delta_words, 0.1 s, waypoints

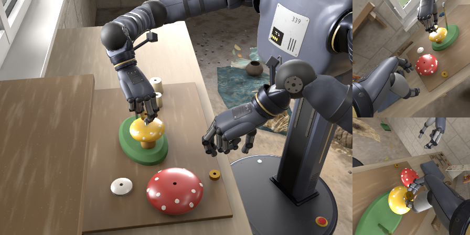R -91 634 781, 0 100 0, 57 0 -82, 22, tips 15 28 124, 24 66 125, 7 66 125, -10 43 56, -22 42 51. L 112 578 587, 0 100 0, 100 0 -1, 54, tips 15 -12 124, 23 -81 125, 6 -81 126, -10 -40 66, -21 -39 59. Base. Camera 793, -1 64 77, 100 1 0

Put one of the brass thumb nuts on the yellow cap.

R down 1 cw 1 close 15t502510497i499494498m500495498r500500500l501500500 L away 1 open 1t499501500i500500500m499499500r500500499l500500499 B500500500
